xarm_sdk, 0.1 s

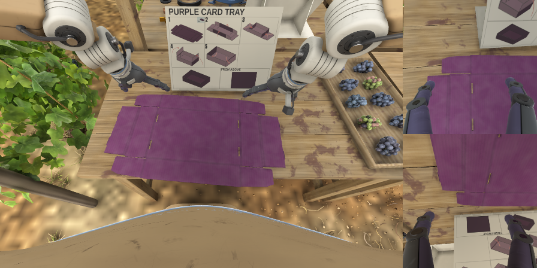R 471 -217 146, 40 3 -91, 7 99 7, 126, tips 0 -74 146, 0 74 147. L 517 191 135, 40 -11 -91, -6 -99 9, 126, tips 0 75 146, 0 -74 147. Base. Head 0 60. Camera 87 0 578, 49 0 -87, 0 -100 0
right.set_servo_cartesian([471.2, -217.1, 145.8, 175.7, 23.6, 174.0])
right.set_gripper_position(850)
right.move_thumb(0.0, -74.4, 146.1)
right.move_index(0.0, 73.7, 146.7)
left.set_servo_cartesian([516.9, 191.0, 135.3, 174.5, -23.8, -1.3])
left.set_gripper_position(850)
left.move_thumb(0.0, 74.6, 146.0)
left.move_index(0.0, -74.0, 146.6)
base.move(0.0, 0.0, 0.0)
head.move(0.0, 60.1)

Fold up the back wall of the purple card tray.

right.set_servo_cartesian([502.5, -212.6, 86.8, 174.0, 29.9, 172.2])
right.move_index(0.0, 73.6, 146.8)
left.set_servo_cartesian([543.9, 217.9, 83.4, 173.3, -30.1, -1.3])
base.move(0.2, 0.0, 0.0)
